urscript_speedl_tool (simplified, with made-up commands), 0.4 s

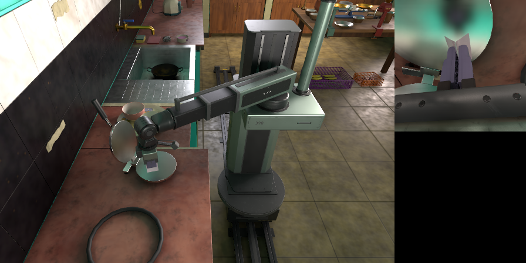R -183 766 708, 0 100 0, 26 0 -97, 2. Base. Camera 840, 0 65 76, 100 0 0

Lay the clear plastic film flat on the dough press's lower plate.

speedl(in_tool([0.045, -0.077, 0.000, 0.00, 0.02, 0.15]), a=5)
rq_move(241)
set_base([0.000, 0.000, 0.000])
